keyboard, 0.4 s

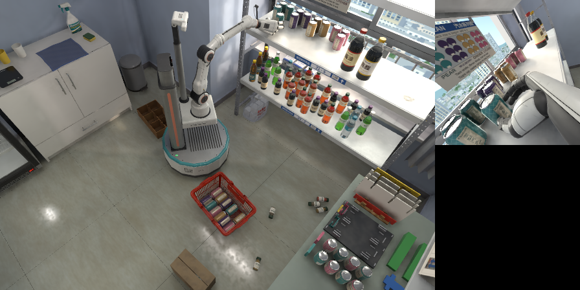R 477 1191 2061, 54 35 77, 82 0 -58, 45, tips 22 33 176, 33 99 178, 9 99 178, -14 57 94, -31 56 84. Base. Camera 2333, 0 81 59, 100 -1 0

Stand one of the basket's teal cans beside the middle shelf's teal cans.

> d21 w30 x1 index 1 1 0
